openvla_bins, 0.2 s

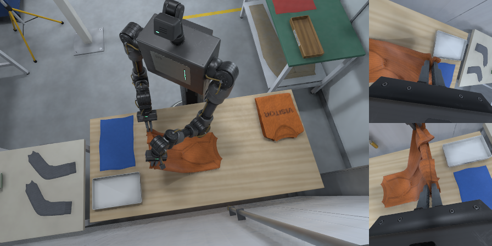R -208 39 1306, 7 83 55, -99 11 -4, 8. L -175 232 1237, -25 60 76, -95 -2 -30, 8. Base. Camera 1590, -5 -32 -95

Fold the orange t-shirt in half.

129 127 124 126 129 128 18 127 128 125 127 125 129 17 128 128 128
